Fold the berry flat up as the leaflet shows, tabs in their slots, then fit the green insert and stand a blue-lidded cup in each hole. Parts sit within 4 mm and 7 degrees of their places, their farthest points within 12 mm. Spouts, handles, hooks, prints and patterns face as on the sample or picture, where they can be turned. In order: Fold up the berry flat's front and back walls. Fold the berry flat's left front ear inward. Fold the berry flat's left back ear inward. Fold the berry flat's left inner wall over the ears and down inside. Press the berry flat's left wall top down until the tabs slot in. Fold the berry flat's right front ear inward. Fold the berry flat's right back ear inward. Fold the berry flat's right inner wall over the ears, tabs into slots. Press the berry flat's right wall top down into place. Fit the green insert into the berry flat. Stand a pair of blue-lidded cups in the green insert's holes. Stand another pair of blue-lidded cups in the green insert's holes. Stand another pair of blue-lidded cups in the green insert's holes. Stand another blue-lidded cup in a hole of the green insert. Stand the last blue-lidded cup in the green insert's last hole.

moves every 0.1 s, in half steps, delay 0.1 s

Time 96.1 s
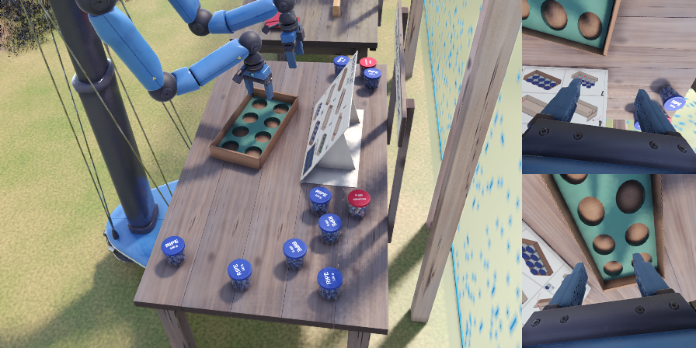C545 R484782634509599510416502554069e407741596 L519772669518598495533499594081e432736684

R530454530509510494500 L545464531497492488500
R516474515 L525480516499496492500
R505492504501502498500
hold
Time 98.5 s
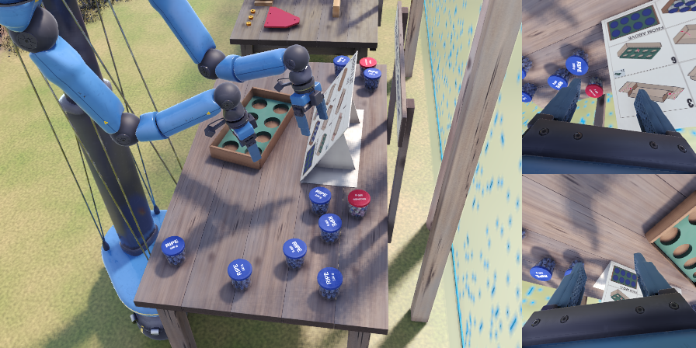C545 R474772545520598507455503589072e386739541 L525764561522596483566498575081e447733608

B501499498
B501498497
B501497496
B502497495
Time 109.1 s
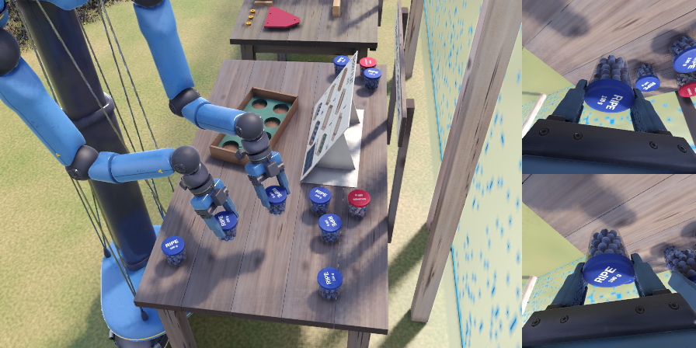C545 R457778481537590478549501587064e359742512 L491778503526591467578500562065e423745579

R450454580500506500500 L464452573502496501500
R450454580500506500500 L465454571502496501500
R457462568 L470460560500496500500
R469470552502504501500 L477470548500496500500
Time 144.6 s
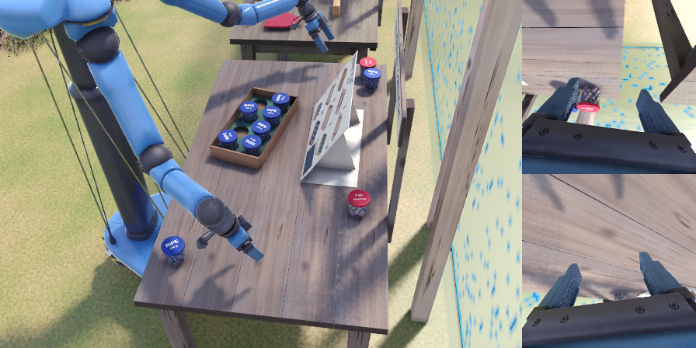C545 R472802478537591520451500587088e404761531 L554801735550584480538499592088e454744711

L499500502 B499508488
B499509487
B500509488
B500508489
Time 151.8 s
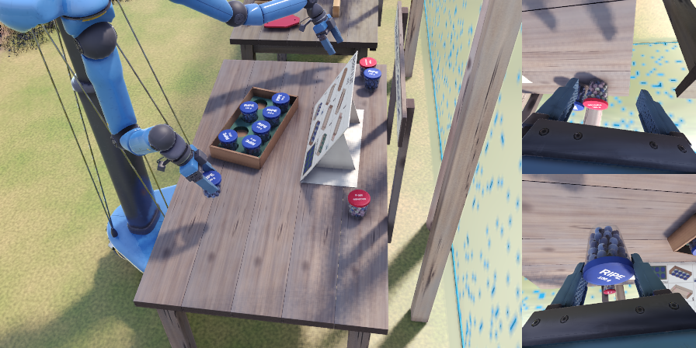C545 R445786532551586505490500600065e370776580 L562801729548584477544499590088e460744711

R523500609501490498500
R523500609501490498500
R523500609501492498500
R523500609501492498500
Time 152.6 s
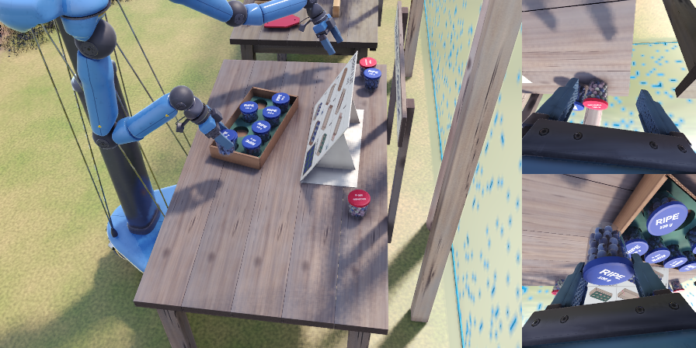C545 R455786581551585511477501597065e355775580 L562801729548584477544500590088e460744711

R522500611503492500500
R521502610502490501500
R522508608500490500500
R522518608501492498500
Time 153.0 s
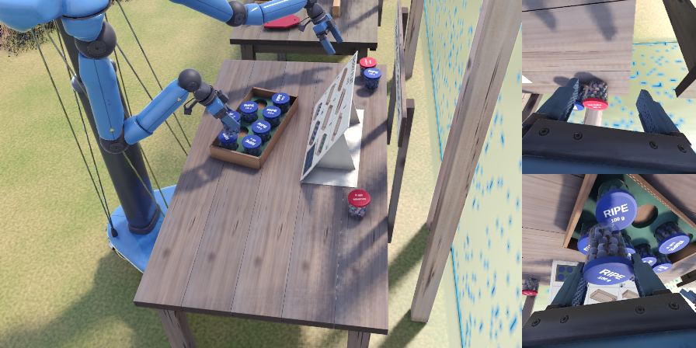C545 R459787605550585515471501596065e362776575 L562801729548584477544499590088e460744711

R519536599501494498500
R517554585501494498500
R509562554
R504558525500498500500
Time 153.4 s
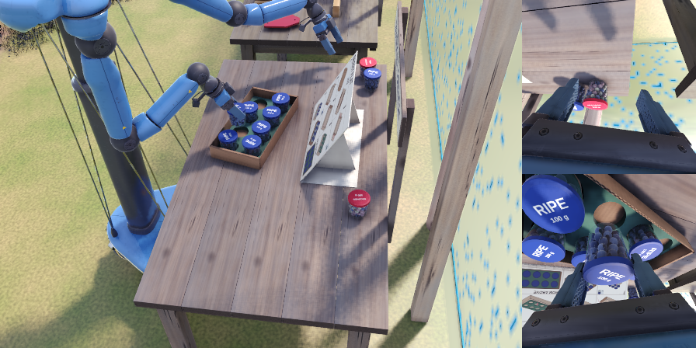C545 R462796626550585517466501594065e370776577 L562801729548584477544500590088e460744711

R501536506500498500500
R500512500
hold
hold
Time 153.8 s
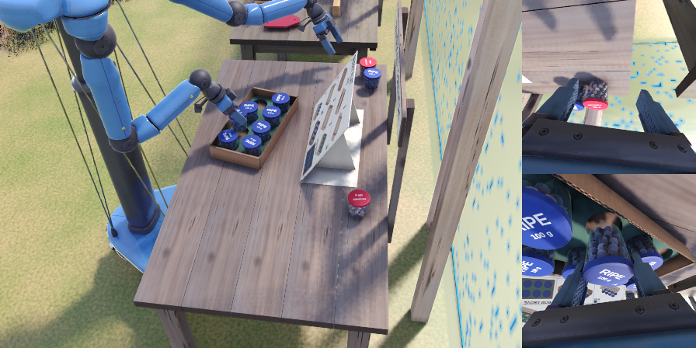C545 R462803627550585518466500594065e369776576 L562801729548584477544500590088e460744711

R501518498
R501538498
R501542498
R498536499500500500512
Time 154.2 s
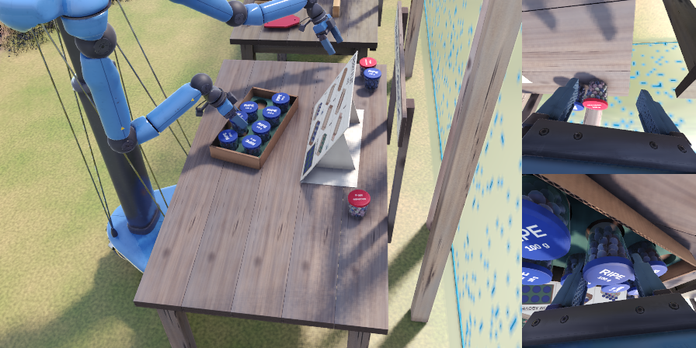C545 R463808627550585518466501594065e368776575 L562801729548584477544500590088e460744711

R498522499
hold
hold
hold
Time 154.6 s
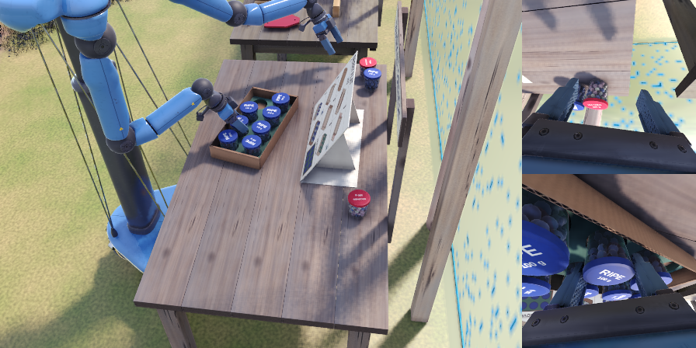C545 R463812627550585518466501594075e367776575 L562801729548584477544500590088e460744711

hold
R500494500
R500472500
R502448497 L500496500
R519434477 L504484498500502500500
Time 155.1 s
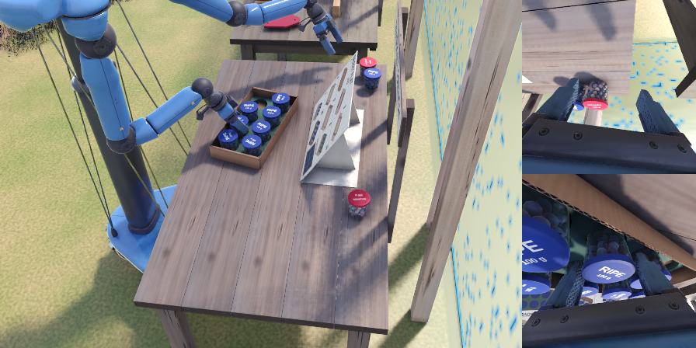C545 R463809627550585518466501594077e367776575 L562801729548584477544500590088e460744711

R538430456500498500500 L511470496500504500500
R550438440500496500500 L515460494500504500500
R556448432 L515456494498506499500
R557452430500498500500 L515454494498506499500
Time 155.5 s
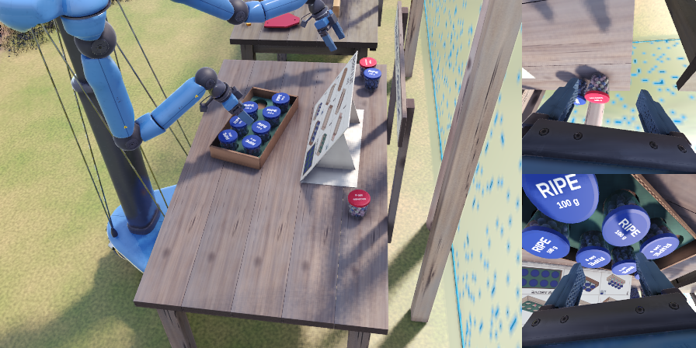C545 R470795619549585519464500593077e373776579 L564795729548584476546500589088e462742711

R557452430500498500500 L515452494500506500500
R557452430500498500500 L515452494500506500500
R558452431500496500500 L516452495500506500500
R558452431 L515454494498504499500
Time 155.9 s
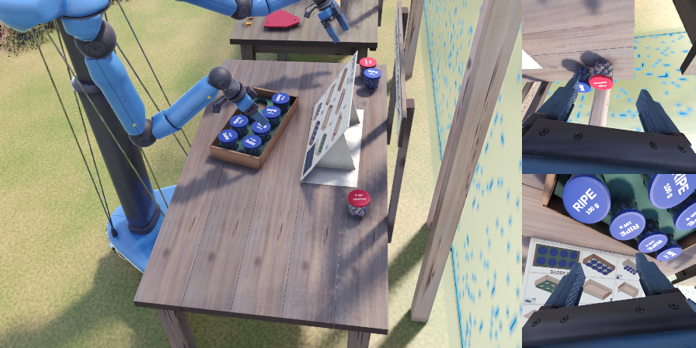C545 R483784603549585520462500593077e387775580 L567785727547584473550500586088e466737712

R558452428498498499500 L515454494498504499500
R558452428498498499500 L515454494500506500500
R557452430500498500500 L515452494500506500500
R557452430500498500500 L515452494498506499500
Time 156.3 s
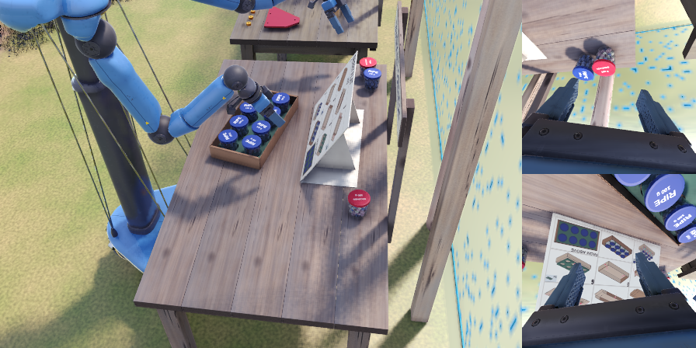C545 R497774588549585521460500592077e403771577 L570775726546584471554500584088e470731713

R557452430500498500500 L515454494498506499500
R557452430500498500500 L515454494500506500500
R557452430498498499500 L515454494500506500500
R557452430498496499500 L514454495498506499500
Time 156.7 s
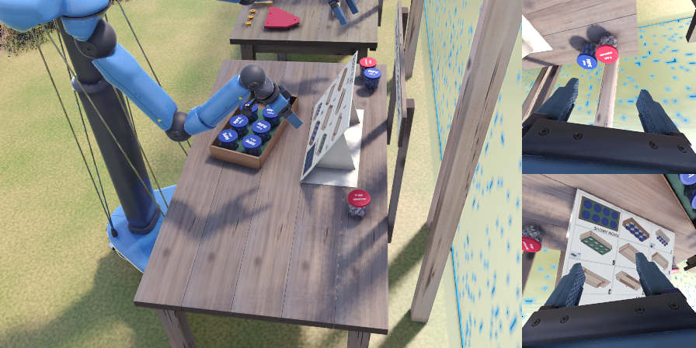C545 R510763573548585522458500591077e420762570 L574765725545583468557500582088e474724714

R554454433 L514454495498504499500
R545460446500498500500 L511462496500504500500
R533470459 L508472496
R518482476 L504484498
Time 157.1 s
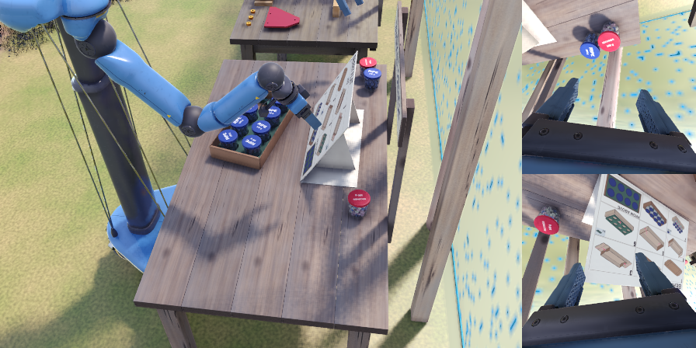C545 R522754559547585523456500590077e432751562 L577755724544583466560500580088e477715714

hold
hold
hold
hold
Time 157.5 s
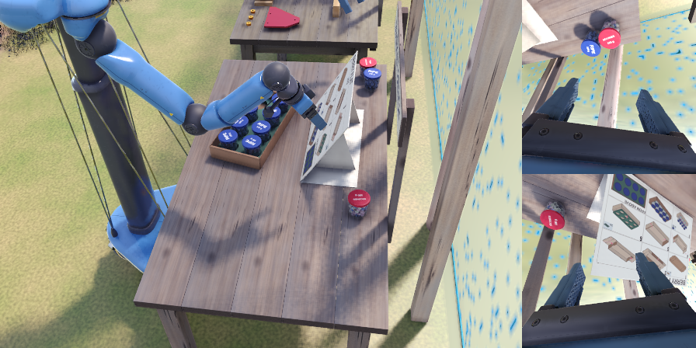C545 R525751556547585523456500590077e435749560 L578753723544583466561500579088e478713714

L500498500 B504497494
B511492485
B517487477
B520485473
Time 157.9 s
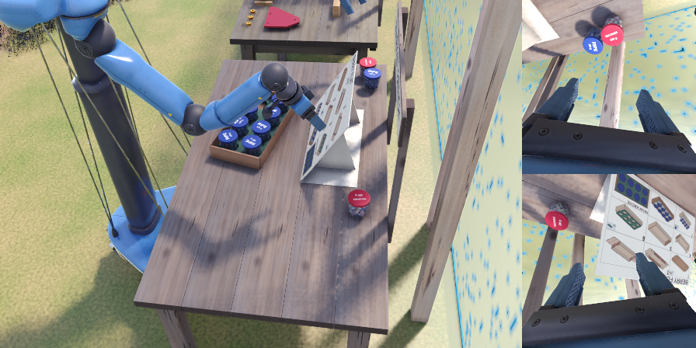C545 R524751552548585522458501591077e435749557 L580753718544583464562501578088e481713710

B520485473
B517488477
B510493486
hold
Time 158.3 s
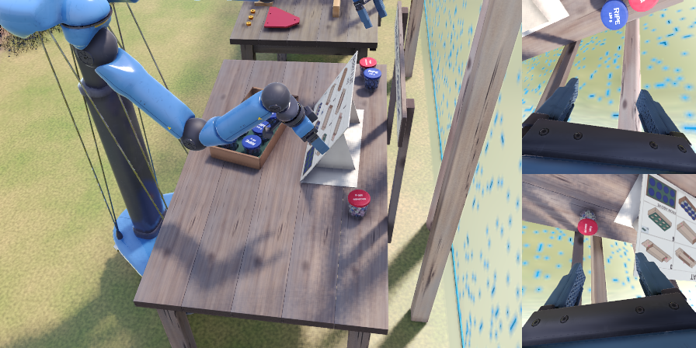C545 R525752529549585519465500594077e435749543 L594754690540583462568500573088e493713692

hold
hold
hold
hold
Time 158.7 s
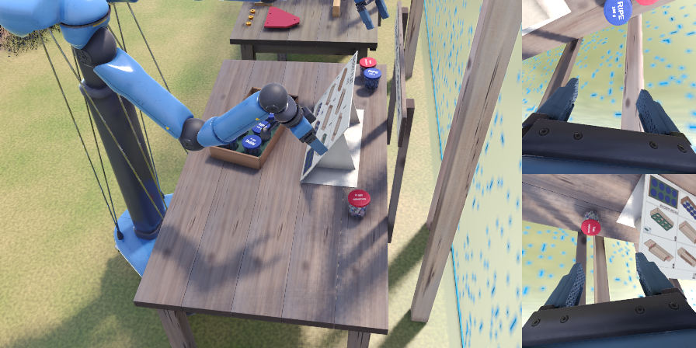C545 R523751529550585518465500594077e435749542 L594753690540583461569500573088e494713691

hold
hold
hold
hold
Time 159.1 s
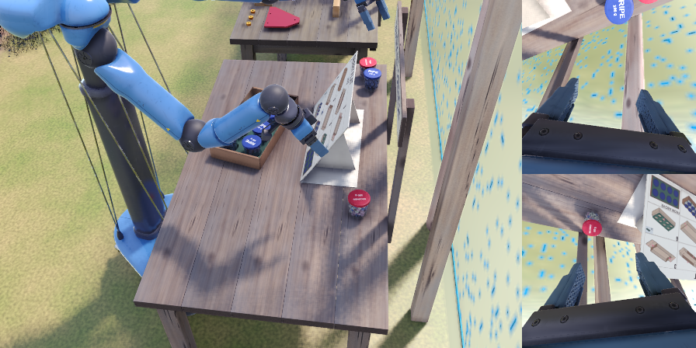C545 R524752527549585518466500594077e435749542 L595753688540583461569500572088e494713691

hold
R500502500 L500500500
R500510497e500508500 L500508497e500508500
R500520497e500520500 L500520497e500520500
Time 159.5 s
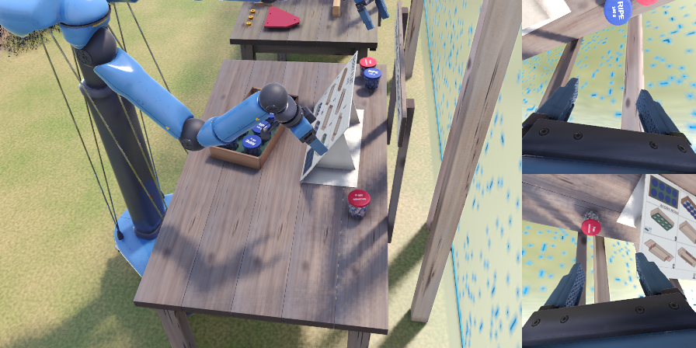C545 R524751529550585518466500594077e435749542 L594753690540583461569500572088e494713691

R500530500e501532498 L500530500e500532500
R499538502e500540500 L500538500e500540500
R499546502e497544500 L500546500e500542500
R500548500e497544500 L500548500e500542500
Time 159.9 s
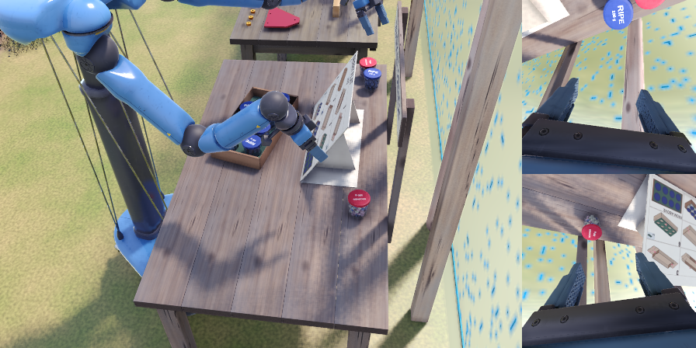C545 R523758528549585518466500594077e434755542 L595760689540583461569500572088e494720691

R500546500e499542502 L500546500e500542500
R500542500e500540500 L498542499e500542500
R500540500e500540500 L498540499e500540500
R500536500e500538500 L499536502e500538500
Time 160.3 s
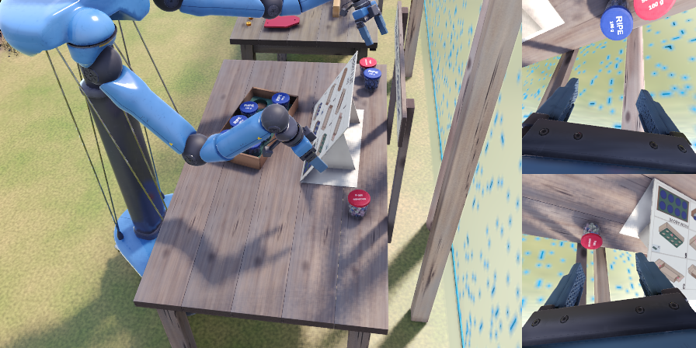C545 R524769528549585518466500594077e434765542 L595771689540583461569500572088e494729691

R500534500e501538498 L499534502e500538500
R498536499e500540500 L500536500e500538500
R497540500e500542500 L500540500e500540500
R500540500e500542500 L500540500e500542500
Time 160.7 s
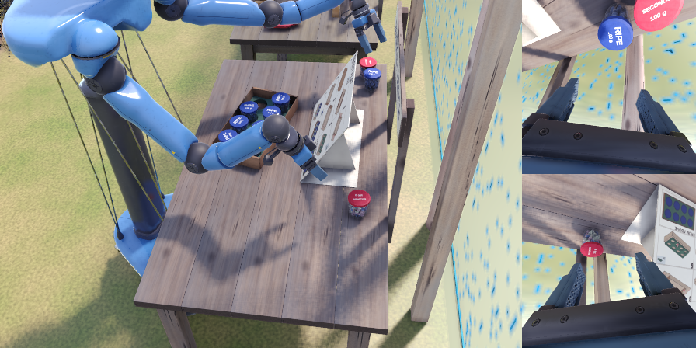C545 R524777528550585518466500594077e434774542 L595779689540583461569500572088e494738691

R500542500e500542500 L500542500e500542500
R500540500e500542500 L500540500e500542500
R500540500e500542500 L498540499e500542500
R500540500e500540500 L498540499e500542500
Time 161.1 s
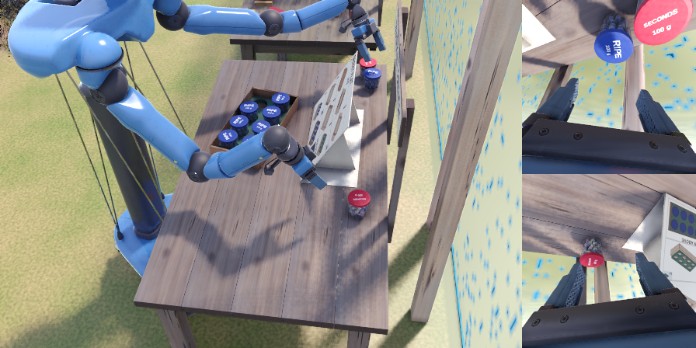C545 R524787528549585518466500594077e434783542 L595789689540583461569500572088e494747691

R499540502e500540500 L500540500e500540500
R497540500e500542500 L499538502e500540500
R498534499e501538498 L499534502e500540500
R500524500e505532496 L500524500e500536500
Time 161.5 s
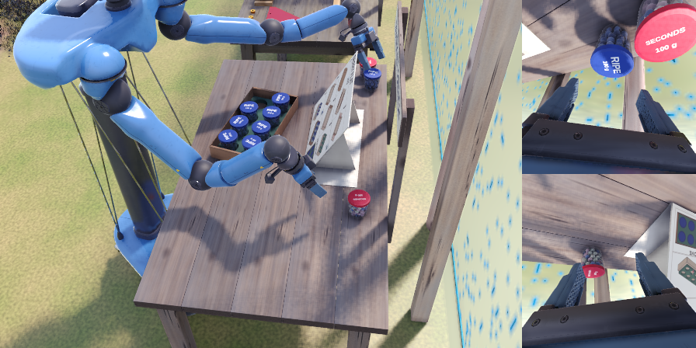C545 R524796528549585518466500594077e434792542 L595798689540583461569500572088e494756691

R500512500e504518498 L500512500e500520500
hold
hold
hold
